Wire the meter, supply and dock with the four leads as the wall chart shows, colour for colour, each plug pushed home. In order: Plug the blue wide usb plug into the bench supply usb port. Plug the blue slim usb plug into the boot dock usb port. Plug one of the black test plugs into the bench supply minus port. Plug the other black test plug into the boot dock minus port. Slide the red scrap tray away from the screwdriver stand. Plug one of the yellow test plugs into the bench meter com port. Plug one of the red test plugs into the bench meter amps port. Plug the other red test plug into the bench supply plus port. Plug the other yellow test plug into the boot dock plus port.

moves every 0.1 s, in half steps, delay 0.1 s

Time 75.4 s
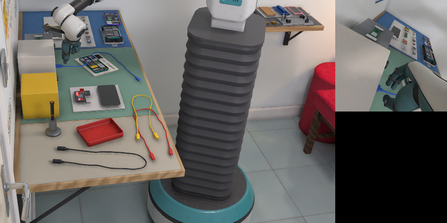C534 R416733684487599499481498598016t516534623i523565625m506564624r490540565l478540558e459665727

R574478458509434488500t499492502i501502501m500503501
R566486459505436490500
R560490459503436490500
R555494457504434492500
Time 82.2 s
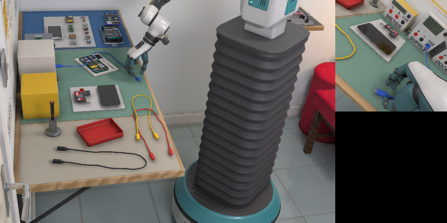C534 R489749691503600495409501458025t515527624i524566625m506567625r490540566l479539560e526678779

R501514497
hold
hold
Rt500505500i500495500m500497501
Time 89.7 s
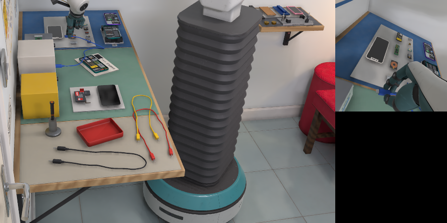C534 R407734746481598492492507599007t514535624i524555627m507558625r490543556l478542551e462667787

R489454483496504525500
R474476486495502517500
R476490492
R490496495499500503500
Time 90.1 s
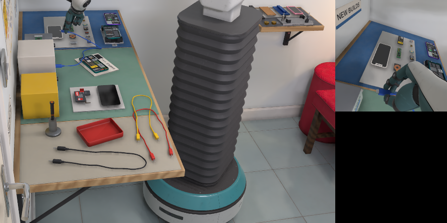C534 R404727743467594489493509599007t514535624i524555627m507558625r490543556l478542551e461662788

hold
hold
hold
R502496499
R500496500
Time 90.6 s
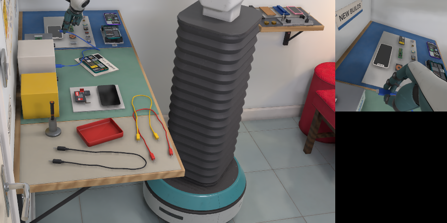C534 R403727742467594489493509599007t514535624i524555627m507558625r490543556l478542551e461663787

R489494498495504493500
R475492496490508484500
R462488495488508479500
R456488495488508479500
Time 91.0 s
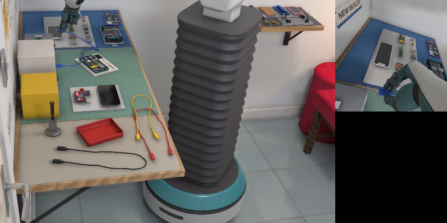C534 R400726742473595486498513599007t514535624i524555627m507558625r490543556l478542551e461664786

R453488494488508479500
R453490494486508479500
R455492493486508479500
R459498493489508481500
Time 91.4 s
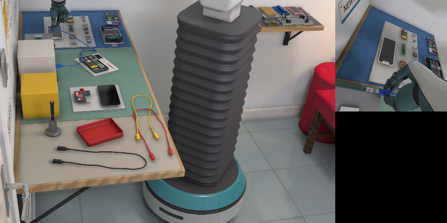C534 R390725741487597479506522597007t514535624i524555627m507558625r490543556l478542551e459669776

R473506491493506488500
R488514491
R498512494
R502506499
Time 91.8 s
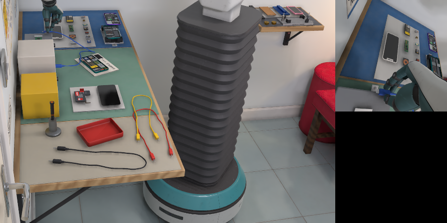C534 R385727739494597475511526596007t514535624i524555627m507558625r490543556l478542551e457669764

hold
R502502499500500500500
hold
hold
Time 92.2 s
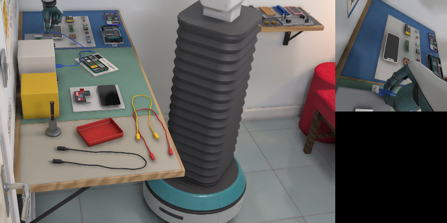C534 R385727739494597475511526596007t514534624i524555626m507557624r490543556l478542551e457670763

hold
R503506497t502512497i498492497m499496499
R503510497t502511497m499497499
R503510497t502510497i498493497
Rt502510498
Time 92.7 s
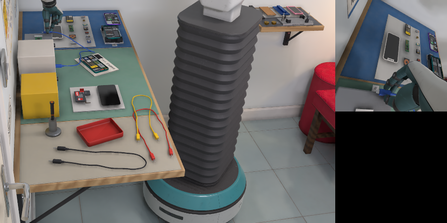C534 R385728739494597475511526596007t513534625i524554626m506557624r490543556l478542551e457670763

Rt502509498i499494498m500498500r500500501l500500501
hold
Rm500499500r500499502
R503508497l501499501
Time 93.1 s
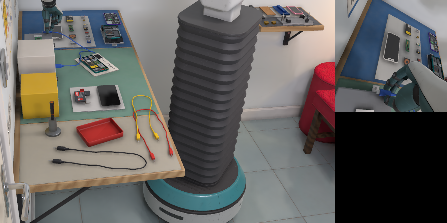C534 R385728739494597475511526596008t513533625i525554626m506557625r490543557l478542552e457670763

R502510495
R502512495
hold
Rr500500501l500500501
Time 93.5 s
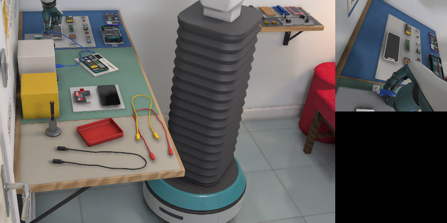C534 R385728739494597475511526596008t513533625i525554626m506558625r490542558l479541552e457670762

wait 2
R503504497t503515495i498492497m500495498
R504498499t504523492i497489496m500492497
Rt505527489i496486494m499490495r500500499l500501499
R504498499r500501498l500501498
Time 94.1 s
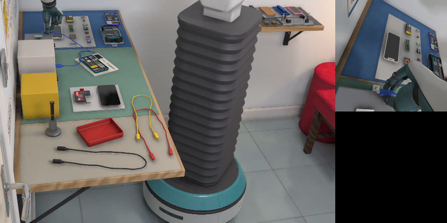C534 R385728739494597475511526596007t512534625i525554626m506557625r490542559l478541553e457670763

hold
Rr499501498
hold
R509496501501498504500
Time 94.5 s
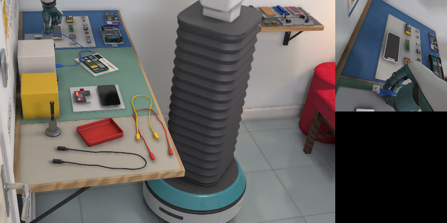C534 R385728739494597475511526596006t512535624i525553626m505557625r490543557l478542551e457670763

R518490504505494509500
R531488508510492511500
R542488510510490511500
R548492510510490511500
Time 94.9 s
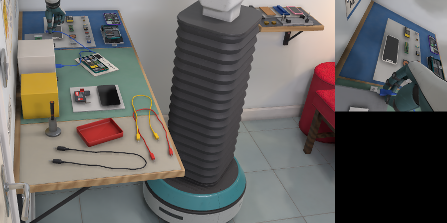C534 R388727740489597479506521598006t512535624i525553626m505558625r489543556l478542551e458671769

R552496509510490511500
R555506506510490511500
R555516499510490511500
R548528491510490511500
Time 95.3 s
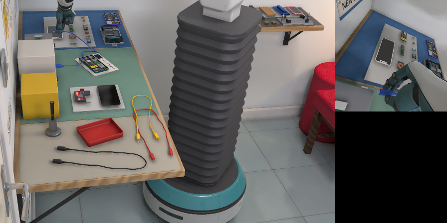C534 R398728742482597485497514599006t512535624i525553626m505557625r489543556l478542551e460669780

R536536483510490509500
R524542479510490509500
R513540478510492511500
R509538478511490513500
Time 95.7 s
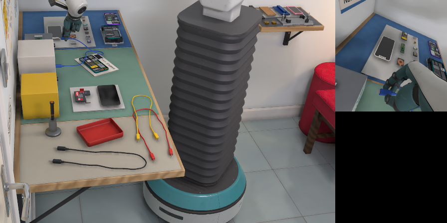C534 R404736739476597490489507599006t512535624i525553626m505557625r489543556l478542551e463674782

R506530481511490513500
R506520487508492510500
hold
hold
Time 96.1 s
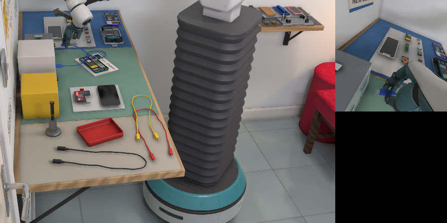C534 R405742736469595495484500599006t512535624i525553626m505557625r489543556l478542551e467683778

hold
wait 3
R502494499
hold
hold
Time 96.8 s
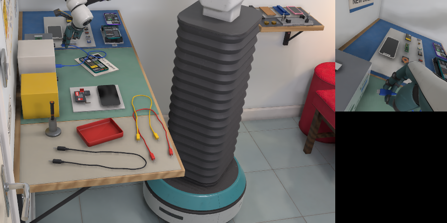C534 R405742736469595495484500599006t512535624i525553626m505557625r489543556l478542551e467683778

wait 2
R504496505 B501500502
R505496515500502500500 B502500505
R508498527500504500500 B503499508
R508498535500506500500 B505498511
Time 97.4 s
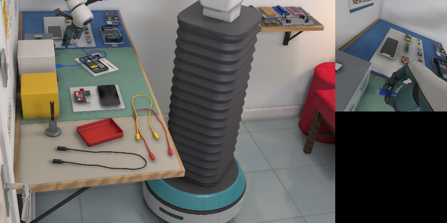C534 R405742736469595495483500599006t512535624i525553626m505557625r489543556l478542551e467682779

R511498543500506500500 B506498514
R511496549500506500500 B507498517
R515496552500508500500 B507498518
R515496554500508500500 B508498518
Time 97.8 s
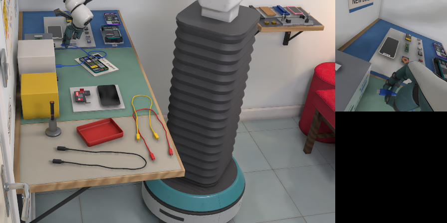C534 R405742736469595494483500599006t512535624i525553626m505557625r489543556l478542551e462675780

R516496556502508499500 B508498518
R515496552502508499500 B507498518
R512496547 B506498516
R510496541500506500500 B506499513
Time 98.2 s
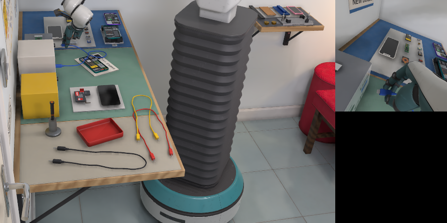C534 R405742736469595495484500599006t512535624i525553626m505557625r489543556l478542551e454662777

R510494533 B505499511
R508494523499504498500 B503499508
R505496513 B501499504
R503496508
